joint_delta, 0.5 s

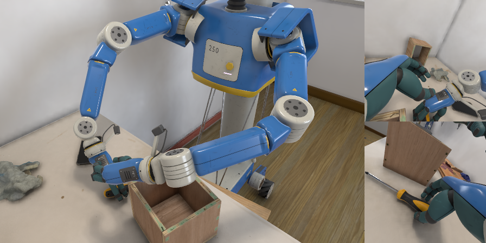R joints 90 29 -128 56 17 35 99, 660 -29 742, -15 20 -97, 49 87 11, 41, tips 15 19 124, 24 75 125, 7 76 125. L joints 65 40 -59 61 134 -40 4, 707 10 918, -27 -84 -47, -95 31 0, 29, tips 15 -24 124, 24 -69 125, 6 -69 126. Torso joints 517. Base. Camera 1004 483 1443, -64 -49 -59, -61 79 0

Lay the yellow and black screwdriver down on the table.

R500500500500500500500488t500504500i500493500m500492500 L500500500500500500500501t500500500i500500500m500500500 B500500500
